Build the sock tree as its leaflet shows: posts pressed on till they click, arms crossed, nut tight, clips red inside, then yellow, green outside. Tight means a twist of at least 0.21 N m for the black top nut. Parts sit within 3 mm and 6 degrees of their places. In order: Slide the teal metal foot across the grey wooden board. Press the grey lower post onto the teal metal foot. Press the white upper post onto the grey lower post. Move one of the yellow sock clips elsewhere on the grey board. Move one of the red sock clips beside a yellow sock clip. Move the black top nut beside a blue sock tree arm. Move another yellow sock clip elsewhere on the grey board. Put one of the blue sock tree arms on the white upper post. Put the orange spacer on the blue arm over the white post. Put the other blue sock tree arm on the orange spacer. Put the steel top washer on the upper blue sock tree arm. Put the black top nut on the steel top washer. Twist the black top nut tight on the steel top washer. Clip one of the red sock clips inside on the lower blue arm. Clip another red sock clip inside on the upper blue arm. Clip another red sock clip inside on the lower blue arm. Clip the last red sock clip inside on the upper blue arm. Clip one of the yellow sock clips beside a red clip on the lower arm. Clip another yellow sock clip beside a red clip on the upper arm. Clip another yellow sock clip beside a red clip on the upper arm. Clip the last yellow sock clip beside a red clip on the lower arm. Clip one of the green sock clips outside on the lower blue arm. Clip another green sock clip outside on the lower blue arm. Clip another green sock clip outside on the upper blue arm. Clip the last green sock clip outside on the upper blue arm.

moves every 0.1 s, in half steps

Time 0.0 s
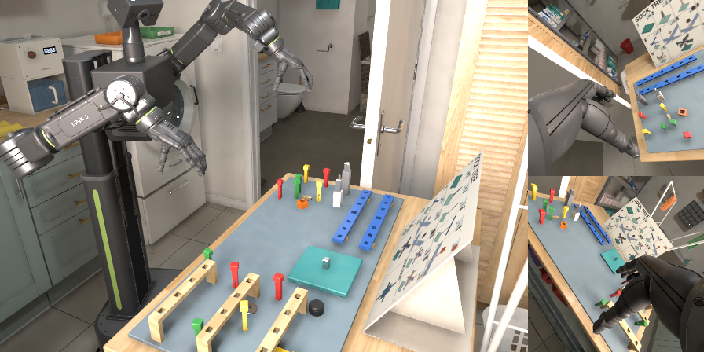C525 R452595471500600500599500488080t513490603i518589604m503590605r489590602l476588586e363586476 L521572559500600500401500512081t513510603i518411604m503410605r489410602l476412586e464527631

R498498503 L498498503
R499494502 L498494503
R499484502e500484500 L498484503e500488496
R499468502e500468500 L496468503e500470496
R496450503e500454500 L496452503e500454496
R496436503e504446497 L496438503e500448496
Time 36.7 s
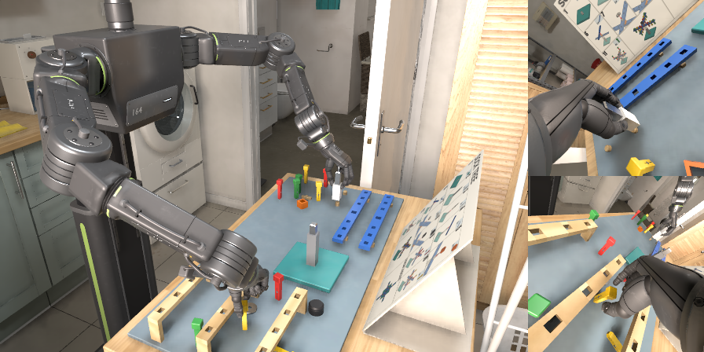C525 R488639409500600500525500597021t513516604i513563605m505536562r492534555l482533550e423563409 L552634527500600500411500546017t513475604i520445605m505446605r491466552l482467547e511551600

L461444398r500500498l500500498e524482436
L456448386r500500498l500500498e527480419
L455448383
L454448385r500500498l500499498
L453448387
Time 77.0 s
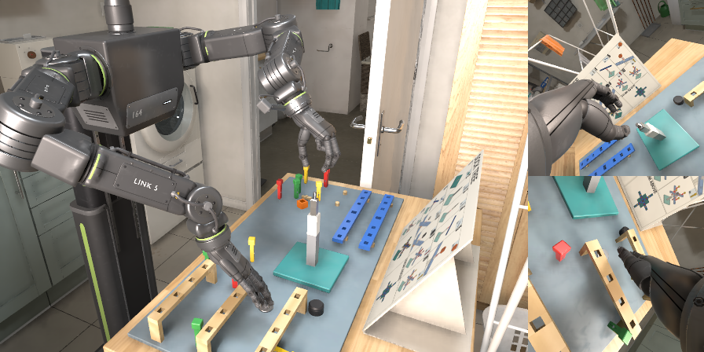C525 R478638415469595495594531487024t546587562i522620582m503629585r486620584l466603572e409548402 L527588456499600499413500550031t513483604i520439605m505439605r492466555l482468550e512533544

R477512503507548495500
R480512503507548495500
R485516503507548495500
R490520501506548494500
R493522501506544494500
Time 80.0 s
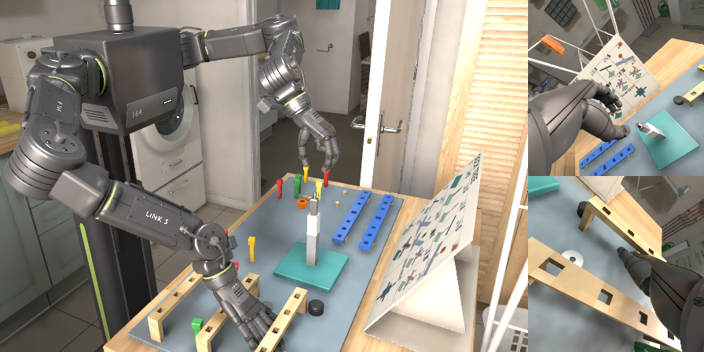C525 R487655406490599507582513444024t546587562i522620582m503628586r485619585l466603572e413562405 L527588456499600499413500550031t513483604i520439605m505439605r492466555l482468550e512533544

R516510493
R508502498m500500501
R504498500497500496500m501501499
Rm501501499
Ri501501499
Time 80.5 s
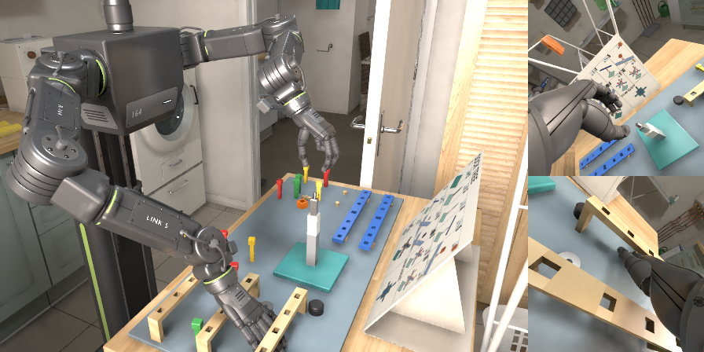C525 R489656406495600504582507443024t546587562i522619582m504628587r485620585l466603572e413564405 L527588456499600499413500550031t513483604i520439605m505439605r492466555l482468550e512533544

Rm500501499
R495492504501500503500i501502498m500501499e507488499 L499490513
R489488508506500510500 L501474531e504478525
R481482514510500515500m500501498 L505452553e506458547
R475478520513500518500m500501499 L505434574e506446567
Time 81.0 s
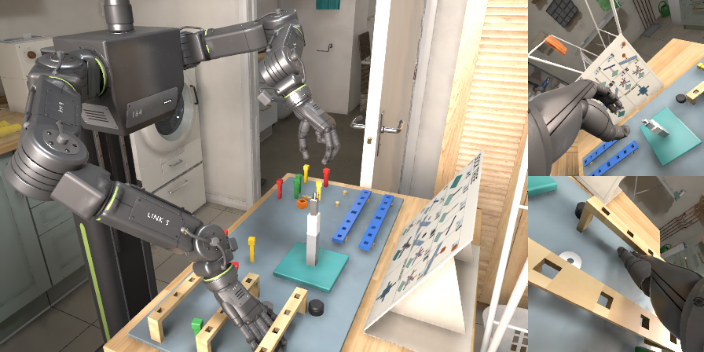C525 R487654407489599508582513444025t546587562i523621581m504629585r485620585l466603572e414562405 L527584461499600499413500550031t513483604i520439605m505439605r492466555l482468550e512529548

R465480526513500518500i500499500m500500499 L505428578e499436571
R457480531511500518500i500499501m500499501 L504434571e496442564
R457474531510500515500 L503452552e495458545
R467458523508500511500 L501472531
R469438522507500508500
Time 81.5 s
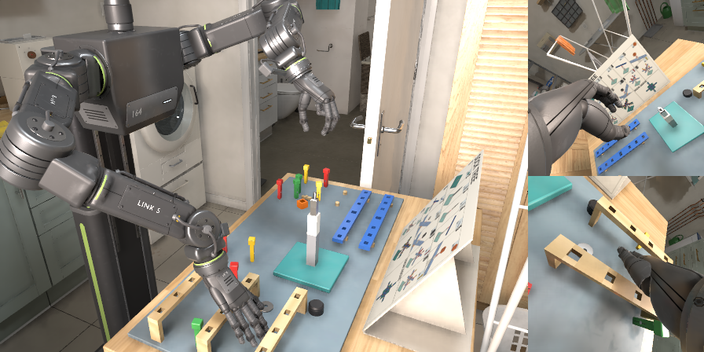C525 R480648412480597515580525445025t546587562i523620581m504629586r485620584l466603572e411557403 L528573472499600499413500550031t513483604i520439605m505439605r492466555l482468550e512519560

R464420528
R461408529
R472402521
R494414506
R523440488e512470500
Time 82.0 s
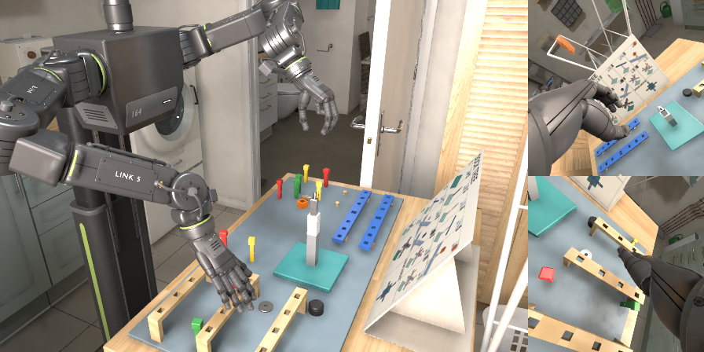C525 R474632416478596516579527445025t546587562i523620581m504629586r485620584l466603572e401549401 L528573472499600499413500550031t513483604i520439605m505439605r492466555l482468550e512519561

R534466480r500502497e526480503
R528486483
R513494493 L501498503
hold
hold
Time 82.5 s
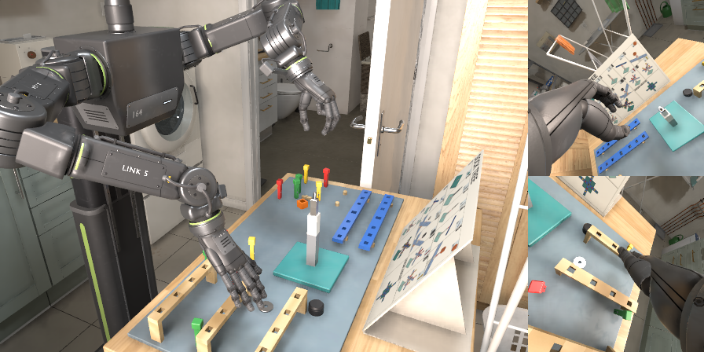C525 R479628413478596516579528446025t546587562i523620581m504629586r486620584l466603572e404546401 L528573472499600499413500550031t513483604i520439605m505439605r492466555l482468550e512519561

hold
R499498502r500501499
Rt509494504i499496505m500498502
Rt519473517i498487513m501489509r501478514l501495506
Rt512447532i498478518m501479515r503437513l505465516
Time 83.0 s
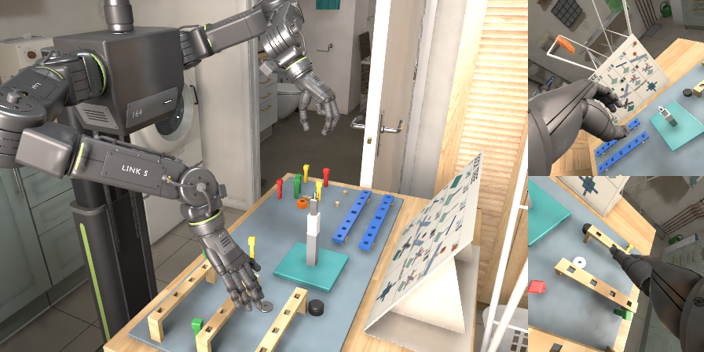C525 R479628413478596516579528445032t560573572i522613590m504622592r486607595l467599575e404546401 L528573472499600499413500550031t513483604i520439605m505439605r492466555l482468550e512519561

Rt483428538i498478516m501469516r505418483l513436501
Rt451427525i499482510m501472510r505441458l515439473
Rt454452510i499489505r503476462l504466465
Rt471474499i500495502r501496483l505492476
Rt489490497r500499494
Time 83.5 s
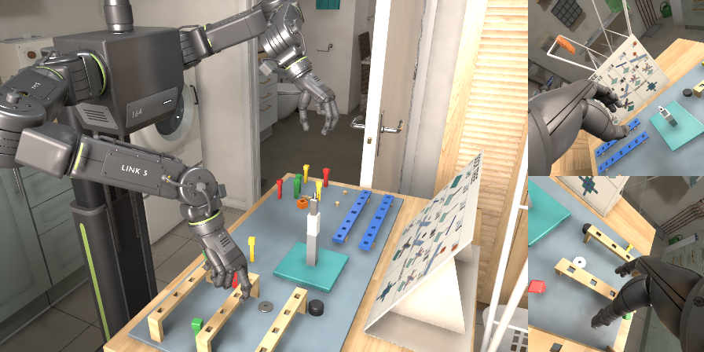C525 R479628413478596516579527445080t515492604i520587605m505590605r492533559l481532552e404546401 L528573472499600499413500550031t513483604i520439605m505439605r492466555l482468550e512519561

R501500503t496503500i500497500m500496500r500500496l502500497
R513502505t498511500i500492500m500491500
R530504508498500499500t499515501i500490500m500487500
R551508510498502499500t500513500i500492499m500487500
R568512513497502498500t500511500i500491499m500487500
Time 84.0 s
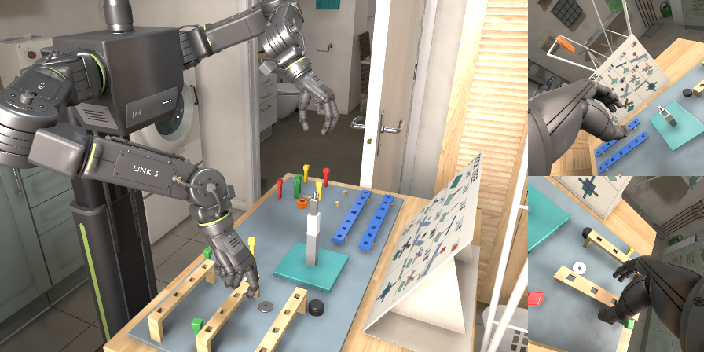C525 R484629413478596516579527445056t513507604i520575605m505575605r492534555l482532550e408547402 L528573472499600499413500550031t513483604i520439605m505439605r492466555l482468550e512519561

R581514515497502496500t500504500i500490500m500489500
R589514517497502496500t500503500i500495500m500495500
R591516517497502496500t500499500i501500500m500500501
R593516518497504496500t500506500i500498500m500499500r500500499l500500499
R594516516496504495500t500501500m500498500r500500501l500501500e587524546
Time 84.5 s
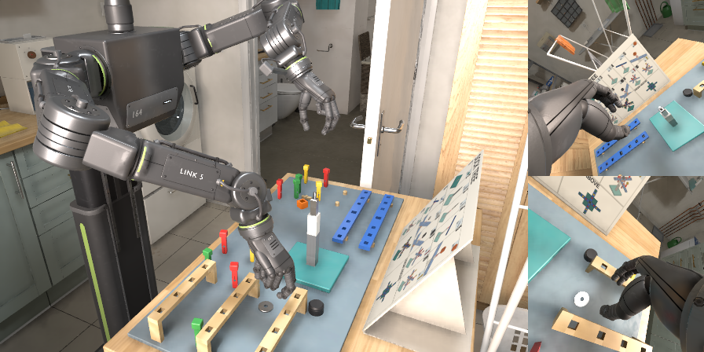C525 R501633416479597515578526444045t513511604i520569605m505568605r492534555l482532550e425551407 L528573472499600499413500550031t513483604i520439605m505439605r492466555l482468550e512519561

R593518518t500502500i500498500r500501500e585524552
R593520518496502495500t500507499i500496499m500495499r500500499l500500499e584526558
R591522517497502494500t500501500i500499500m500499500r499500500l500499500
R584526515t500499500m500501500r500499500
R569532511496504495500r500500501l500500501
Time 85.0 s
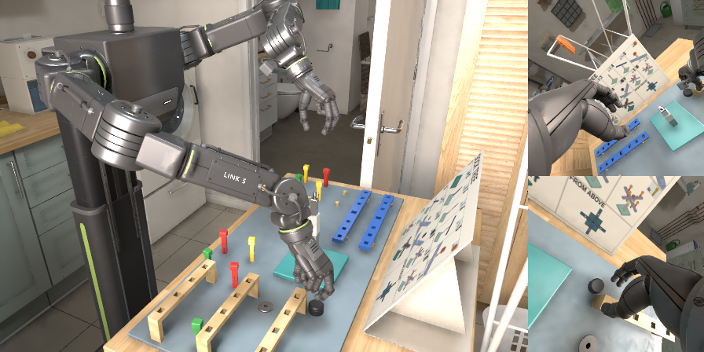C525 R522638419482597514578523442039t513514604i520566605m505566605r491533555l482532550e441557419 L528573472499600499413500550031t513483604i520439605m505439605r492466555l482468550e512519561

R545534509i500501500
R522534505497502496500
R505526503
hold
hold
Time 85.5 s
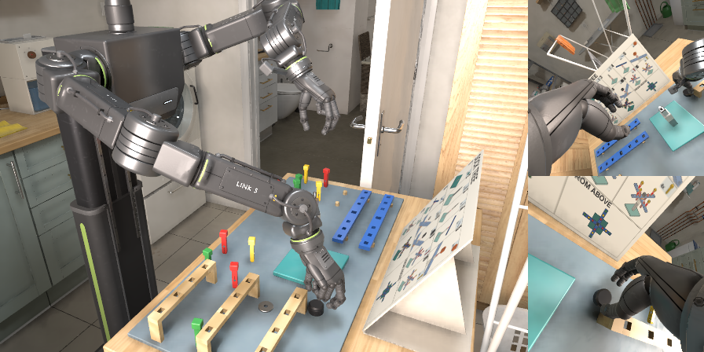C525 R526644419483598513577521440041t513513604i520566605m505566605r492534556l482533550e447563425 L528573472499600499413500550031t513483604i520439605m505439605r492466555l482468550e512519561

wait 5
R497496501
hold
hold
R497498501
hold
hold
R492514502
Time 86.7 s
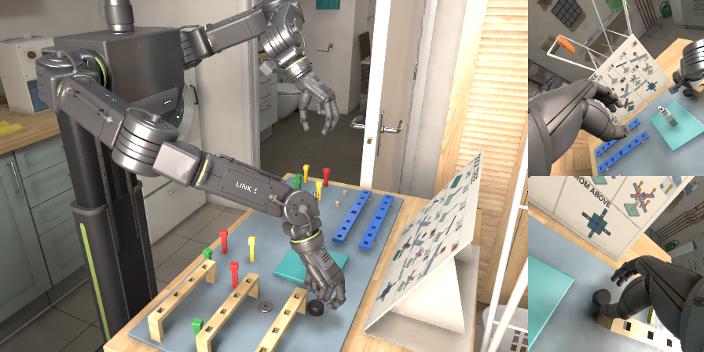C525 R526644419483598513577521440041t513513604i520566605m505566605r492534556l482533550e447563425 L528573472499600499413500550031t513483604i520439605m505439605r492466555l482468550e512519561

R488528505
R487538507
R489536508
R493524505
R495510504498500499500
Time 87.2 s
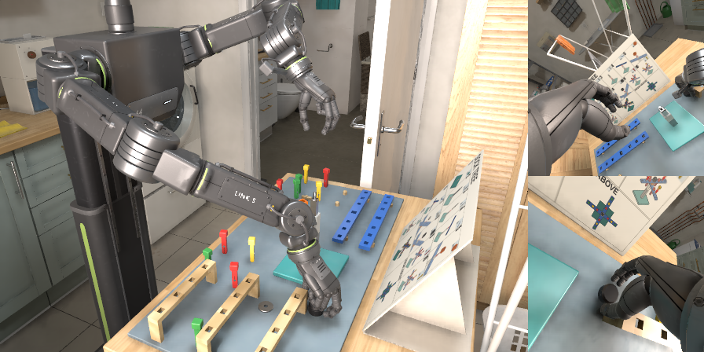C525 R525650420483598513577521440041t513513604i520566605m505566605r492534556l482533550e446566426 L528573472499600499413500550031t513483604i520439605m505439605r492466555l482468550e512519561

R496502503
hold
hold
R496500503t500505500i500495500m500495500
hold
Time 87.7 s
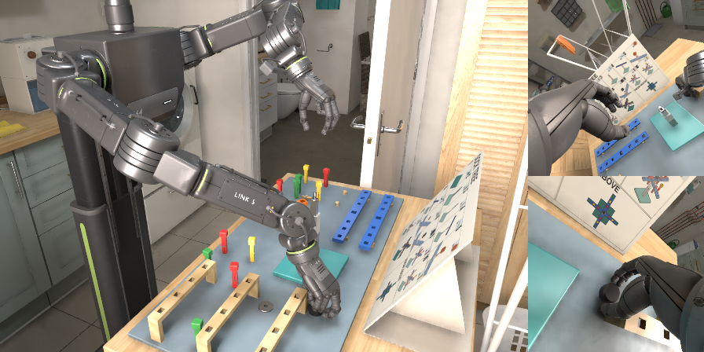C525 R525651420484598512578521440036t513515604i520564605m505564605r492534556l482533550e446567427 L528573472499600499413500550031t513483604i520439605m505439605r492466555l482468550e512519561

Rt500505500i500495500m500495500
Rt500504500i500495500m500495500
Rt500504500i500495500m500495500
Rt500501500i500495500m500495500
Rt500502500i500499500m500499500
R497496501t501508498i499498499m500499499r500500498l501500499
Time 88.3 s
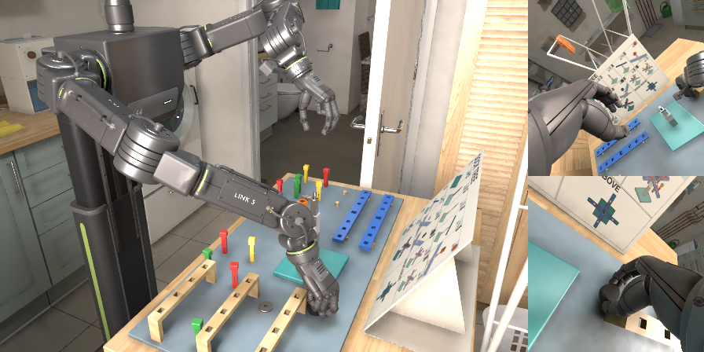C525 R525651420484598512578521440028t512517605i520558606m505558605r492534556l482533550e446567427 L528573472499600499413500550031t513483604i520439605m505439605r492466555l482468550e512519561

R497478501t501513497i499496498m500497498l501500498
R496456503t501513497m500496498r500500497e498468487
R490430513i499493499m500494499l501500498
R483416527m500494499r500500498l501500498
R464422556r500500498
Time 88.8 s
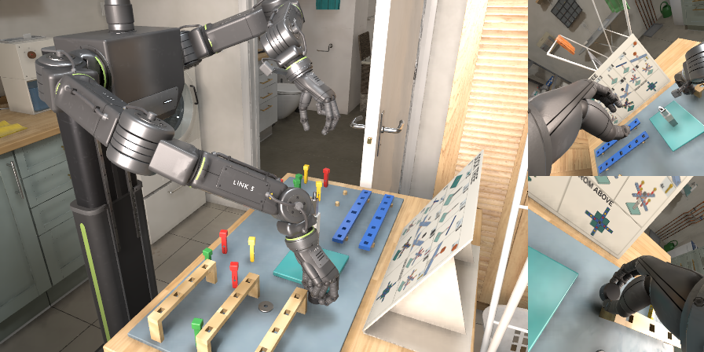C525 R524642421484598512578520440026t513520604i520559605m505558605r492534553l483533548e445560422 L528573472499600499413500550031t513483604i520439605m505439605r492466555l482468550e512519561

R448434581r500500498l500500498
R436448599e474452472
R432454606r500500498l500500498
R430460610
R430464612r500500498l500501498
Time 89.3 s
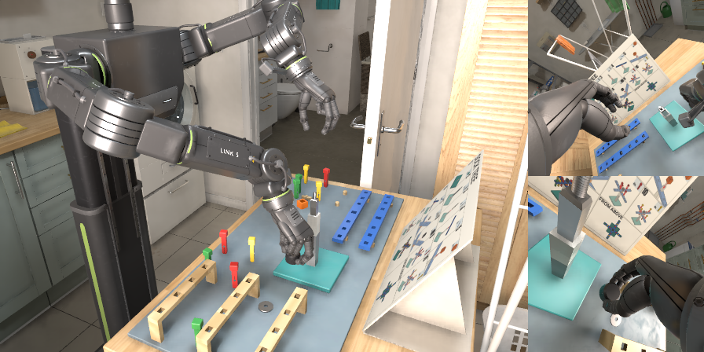C525 R512631440485598512578520440026t513520604i520559606m506558605r492533550l482533545e439550416 L528573472499600499413500550031t513483604i520439605m505439605r492466555l482468550e512518561

R430464612e505482503
R431466615e515482511
R443472619r500501499l500501499e530482524
R457482622e550478542
R490502620e570488567
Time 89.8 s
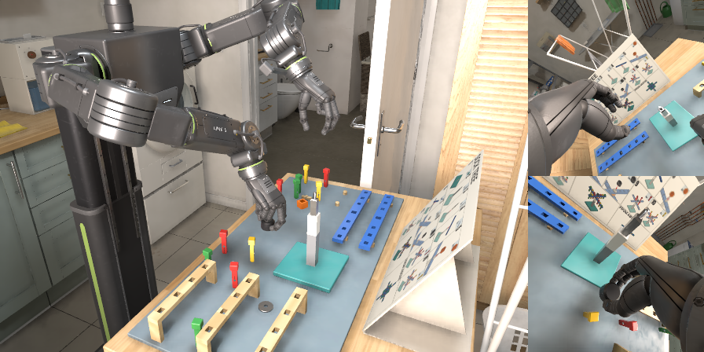C525 R500625463484598512578520440026t513520604i520559606m506558605r492534548l482534543e443546419 L528573472499600499413500550031t513483604i520439605m505439605r492466555l482468550e512519561

R524524612e573524578
R558544592t500511498r499501499l500501500e567548581
R582558571e561564587
R595564555e553562589
R600568547e548562595
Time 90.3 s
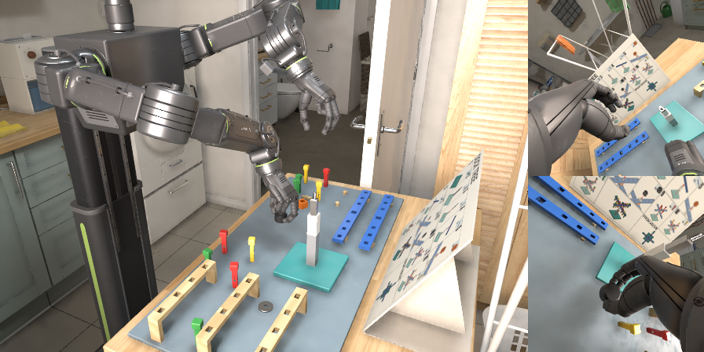C525 R511633481483598512577521440026t512520604i520559605m506558605r491535547l482535543e457554436 L528573473499600499413500550031t513483604i520439605m505439605r492466555l482468550e512519561

R602566543e538564599
R598564538e528580602
R584554531e515580593
R563544522e505572581
R537528512
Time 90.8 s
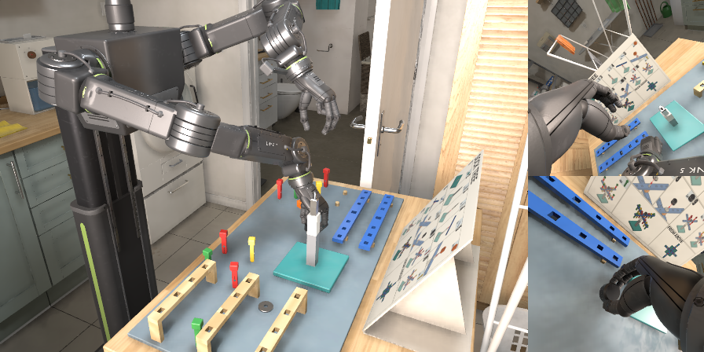C525 R530646489482598513577522440026t512520604i520559605m506558605r491535547l482535543e463568456 L528573473499600499413500550031t513483604i520439605m505439605r492466555l482468550e512519561

hold
R504504500
hold
hold
hold
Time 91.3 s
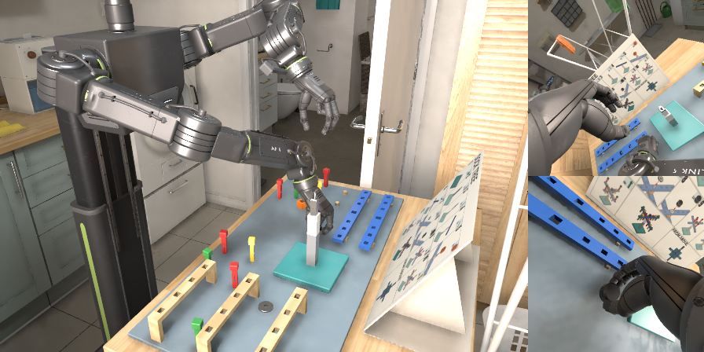C525 R533648490483598512577521440026t512520604i520559605m506558605r491535547l482535543e462571459 L528573473499600499413500550031t513483604i520439605m505439605r492466555l482468550e512519561

R497504498502500497500
R496510495e493518496
R496516495500500496500e491524500
R497516498e492528507
R497512498e494518506
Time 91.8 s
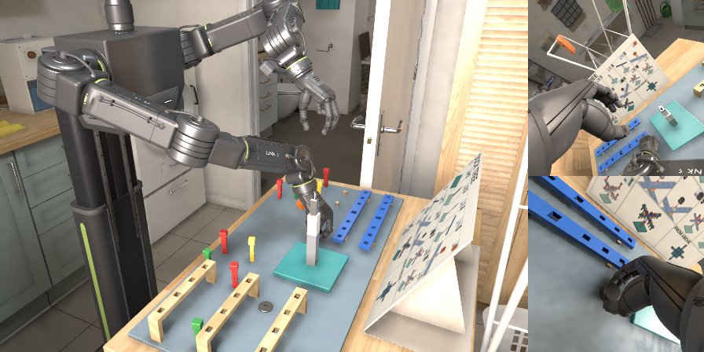C525 R533650489485598513578519440026t512520604i520559605m506558605r491535547l482535543e461574458 L528573473499600499413500550031t513483604i520439605m505439605r492466555l482468550e512519561

hold
hold
hold
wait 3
Rt502511498i500494499m499494498r500501500
R497500498
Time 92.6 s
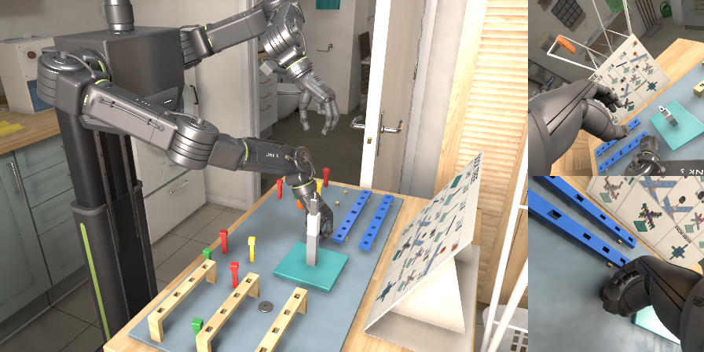C525 R533651489486598513578519440026t512519604i520559606m505558605r491535547l482535543e461575459 L528573473499600499413500550031t513483604i520439605m505439605r492466555l482468550e512519561

hold
hold
R497498501t500506499i500497499m500498499
R498496499t499500500i499500500m500501500
R498492499t500499500i500501500e496510500
R497488498t500499500i500502500m500502500
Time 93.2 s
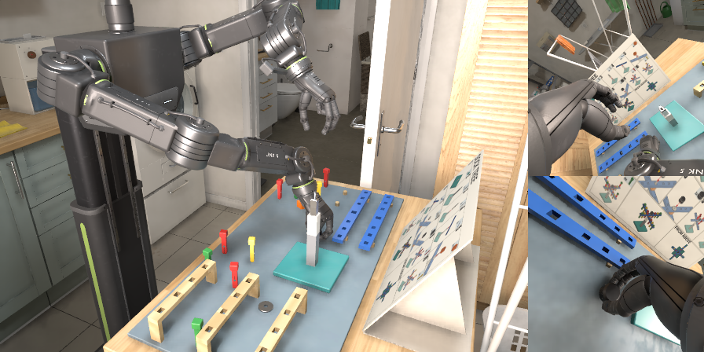C525 R533651489486598513578519440028t513518605i520559606m505559605r491536547l482535543e461575458 L528573473499600499413500550031t513483604i520439605m505439605r492466555l482468550e512519561

R490474490t500498500i500502500m500502500
R481458480501498498500t500497500i500503500m500503500
R458452456499492497500t500496500i500505500m500505500r500498502l500498502e482468414
R436452434498488495500i500504500r500498503l500499503e465462386
R418454417497484494500t500499500i500502500r500499505l501498504
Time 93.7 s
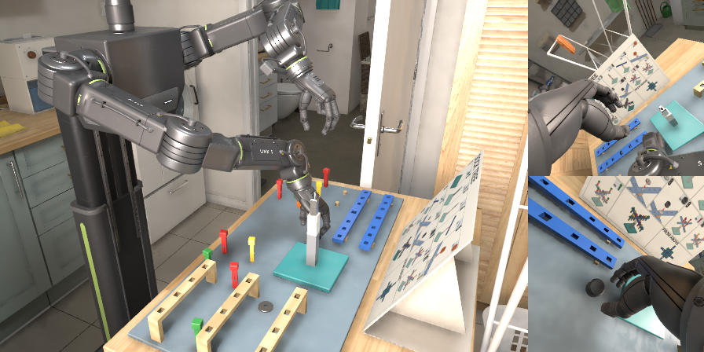C525 R528644483487599512580517443037t513514605i520565606m505564605r491534549l481534545e458572446 L528573473499600499413500550031t513483604i520439605m505439605r492466555l482468550e512519561

R410454411497482494500r500500504l500500502
R407456409496482495500l500500501
R407456409496482495500r500500502l500500501e416460389
R407456409497482496500r500500502e407456395
R408456410497482496500l500500501
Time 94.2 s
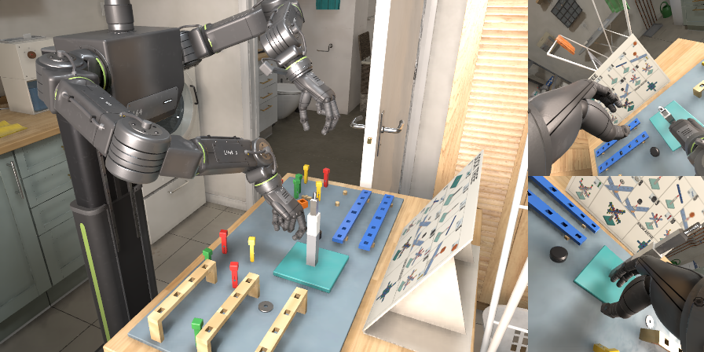C525 R510634464492599507588511453038t513514605i520565606m505565605r491534554l482534548e442564421 L528573472499600499413500550031t513483604i520439605m505439605r492466555l482468550e512519561

R408456410497482496500r500500502l500500501
R408456410496482495500l500500501
R408456410496482495500
R408456410496482495500l501500501
R408456410497482494500
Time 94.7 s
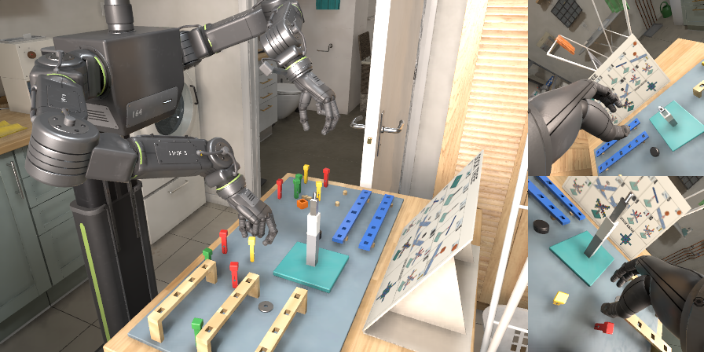C525 R494626447495600504593507463038t513514605i520565606m505565605r491534556l481534549e417556405 L528573472499600499413500550031t513483604i520439605m505439605r492466555l482468550e512519561

R408456410497482494500
R410458411497482494500l500499501
R414458416496482495500
R427464430496486495500
R443472445497490496500
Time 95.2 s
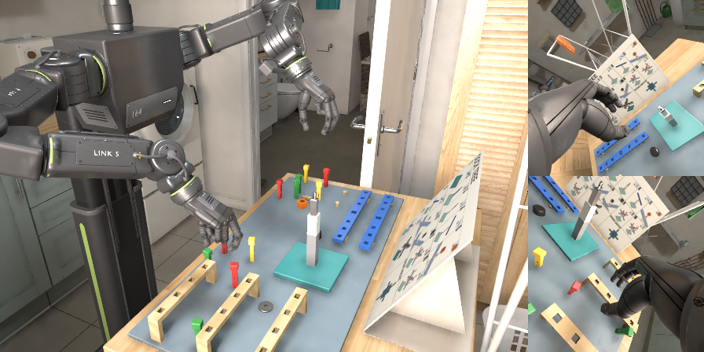C525 R475617427500600501597501476038t513514605i520565606m505565605r491534556l482533550e387550400 L528573472499600499413500550031t513483604i520439605m505439605r492466555l482468550e512519561

R465482469
R483492486
R495496497500498500500
hold
hold
